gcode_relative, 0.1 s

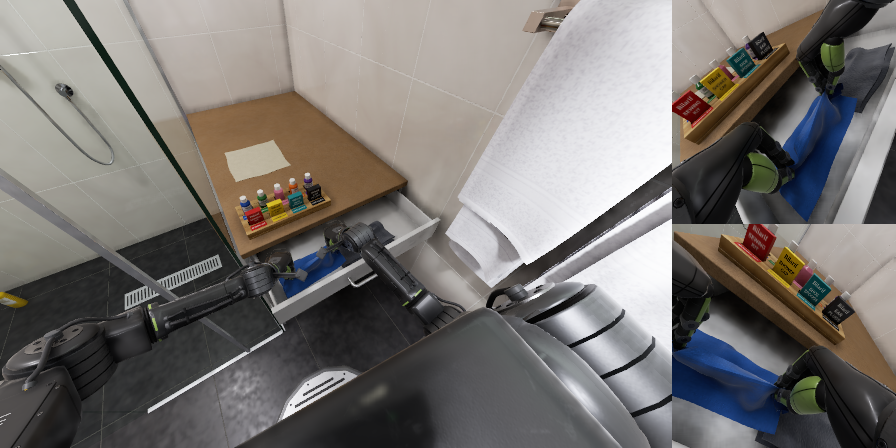R 501 -208 774, 6 2 -100, 99 9 6, 0, tips 15 42 124, 22 52 126, 3 49 125, -13 47 121, -28 49 109. L 472 -47 762, -2 -14 -99, -91 41 -4, 0, tips 15 -38 125, 21 -51 126, 5 -51 126, -13 -47 122, -28 -49 109. Base. Head -25 50. Camera 93 -34 1438, 58 -27 -77, -42 -91 0

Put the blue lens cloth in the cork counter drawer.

T1 G91 G1 X4.4 Y0.5 Z-4.2 A0.0 B-0.4 C0.0 S0.0
T2 G91 G1 X3.1 Y0.4 Z-3.3 A-0.1 B-0.1 C0.0 S0.0
